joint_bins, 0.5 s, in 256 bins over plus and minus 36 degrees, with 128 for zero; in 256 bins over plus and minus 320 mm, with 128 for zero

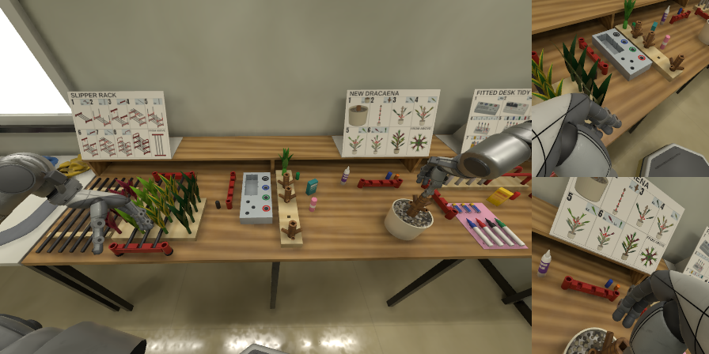R joints 69 76 -74 90 -114 52 -127, 687 -381 246, 1 1 -100, 98 -20 1, 45, tips 14 20 134, 25 81 135, 7 81 135, -11 43 71. L joints -20 60 34 131 102 -96 34, 318 428 254, -49 -50 -72, -87 18 46, 104, tips 9 10 133, 25 -112 135, 7 -113 135, -11 -113 131. Torso joints 751. Base. Camera 134 18 715, 71 16 -69, 22 -98 0

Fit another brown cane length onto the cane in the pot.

138 108 121 164 110 138 151 110 128 128 128 128 128 128 128 128 128 128 128 128 128 129 129 128 129 128 129 255 128 128 128 128 128 128 128 128 128 128 128 128 127 128 128 128
